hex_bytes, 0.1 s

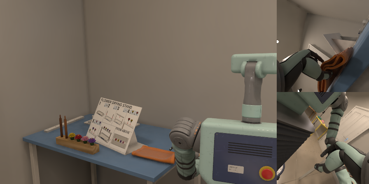R 472 651 1297, -25 96 -10, -94 -27 -20, 15, tips 13 20 104, 13 59 105, 6 36 62. L 182 706 1574, -88 47 11, 42 86 -29, 21, tips 19 -20 104, 13 -71 105, 5 -37 62. Base. Camera 746, -1 21 98, 100 2 0

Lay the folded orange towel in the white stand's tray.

800800800800800800D0280080080080080080080080080080C7E1818800800800BEB7B28B6827800800800800800800800800800
